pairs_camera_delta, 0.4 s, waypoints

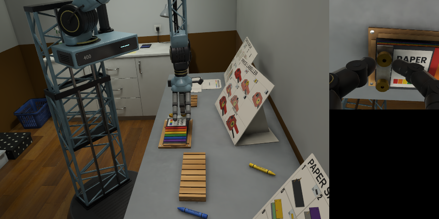R 92 -5 1378, 9 89 44, -11 45 -89, 22, tips 0 -24 176, 30 125 157, 0 22 178, -30 121 160. Camera 704, -9 -89 -44

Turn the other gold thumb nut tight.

position x=-1 y=+9 z=+5 rotation rx=+0.0 ry=+0.0 rz=+0.0 grip=-12 thumb thumb_x=+0 thumb_y=+5 thumb_z=-1 index index_x=+0 index_y=-1 index_z=+1 middle middle_x=+0 middle_y=-7 middle_z=-1 ring ring_x=+0 ring_y=+2 ring_z=-3
